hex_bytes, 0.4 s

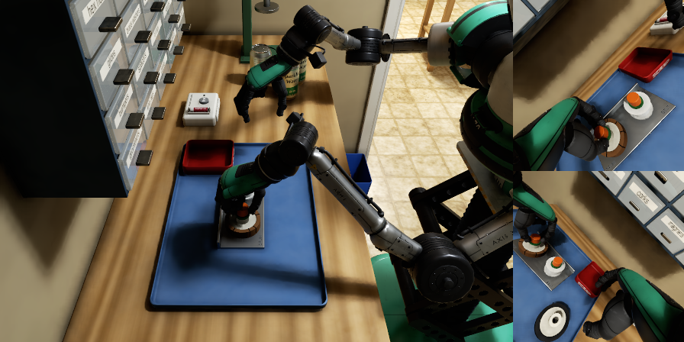R 12 544 787, -1 100 0, -98 -1 -21, 65, tips 15 7 125, 24 87 126, 6 87 125, -10 40 66, -22 39 59. L -33 612 555, 0 100 0, 98 0 -21, 19, tips 15 -27 125, 24 -62 126, 6 -62 126, -10 -40 66, -21 -39 60. Base. Camera 681, 0 68 73, 100 1 0

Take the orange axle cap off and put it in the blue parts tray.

800800800800800800523800800800800800800800800800800800800800800800800800800800800800FF581D6A378D7EB8727C67FA8737BB8008007E07FC8017E5800800800
